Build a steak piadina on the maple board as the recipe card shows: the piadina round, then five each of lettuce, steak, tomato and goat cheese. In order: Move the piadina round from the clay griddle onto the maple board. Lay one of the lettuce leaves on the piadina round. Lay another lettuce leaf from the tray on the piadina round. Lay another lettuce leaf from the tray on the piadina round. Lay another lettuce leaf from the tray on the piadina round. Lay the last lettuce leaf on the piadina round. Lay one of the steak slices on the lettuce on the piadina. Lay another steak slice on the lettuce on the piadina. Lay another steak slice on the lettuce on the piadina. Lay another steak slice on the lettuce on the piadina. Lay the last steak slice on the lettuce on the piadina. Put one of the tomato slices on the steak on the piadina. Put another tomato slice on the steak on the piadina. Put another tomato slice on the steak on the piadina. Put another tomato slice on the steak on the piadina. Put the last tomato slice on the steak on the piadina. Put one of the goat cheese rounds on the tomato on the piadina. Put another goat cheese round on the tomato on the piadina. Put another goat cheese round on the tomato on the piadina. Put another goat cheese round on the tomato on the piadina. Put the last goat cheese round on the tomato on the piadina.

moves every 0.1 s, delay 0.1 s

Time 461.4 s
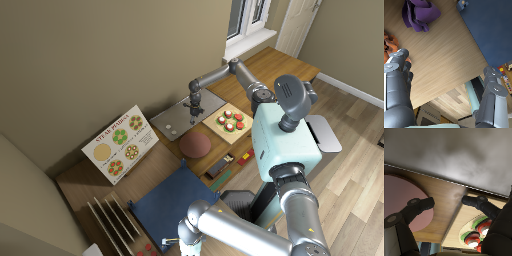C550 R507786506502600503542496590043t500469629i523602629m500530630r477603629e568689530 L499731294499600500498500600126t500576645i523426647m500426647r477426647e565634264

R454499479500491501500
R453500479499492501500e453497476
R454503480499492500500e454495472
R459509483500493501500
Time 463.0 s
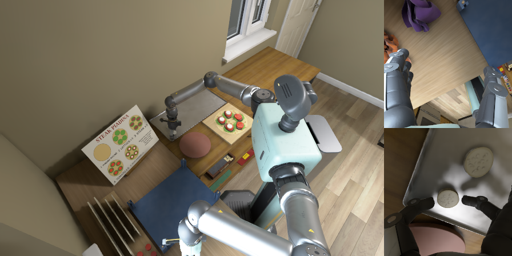C550 R471804491501600502521498598043t500469629i523602629m500530630r477603629e533697509 L499731294499600500498500600126t500576645i523426647m500426647r477426647e565634264

hold
R502502500500501500500t500499501
Rt500499502
hold
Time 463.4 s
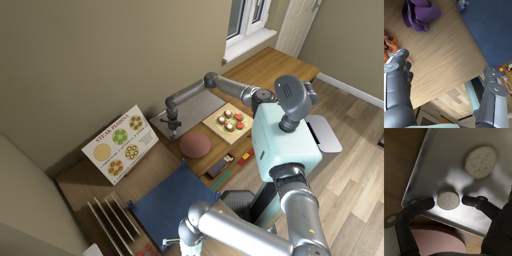C550 R471805491500600502522498598043t500469628i523602629m500530630r477603629e533698509 L499731294499600500498500600126t500576645i523426647m500426647r477426647e565634264

Rt500502502m500499501
Rt500506501m500495501
Rt500509501m500492501
Rt500510500m500490500
Rt500499500i500498502m500499499r500498502
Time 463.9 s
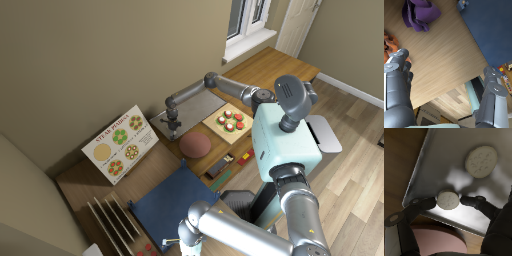C550 R470805491500600502522498598035t500473628i523602629m500526630r477603629e533698509 L499731294499600500498500600126t500576645i523426647m500426647r477426647e565634264

Rt500499500i500497503m500499499r500496504
Ri500496504m500499499r500495505
Ri500495504r500496503
Ri500497502r500499501
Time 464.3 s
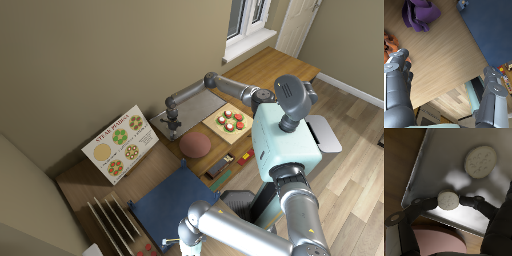C550 R471805491500600502522498598033t500475628i523600631m500525630r477600632e533698509 L499731294499600500498500600126t500576645i523426647m500426647r477426647e565634264

Ri500499501r500499501
Ri500497502r500497502
R502500500r500499501
R502498500i500498501
R501494500i500498502r500498501
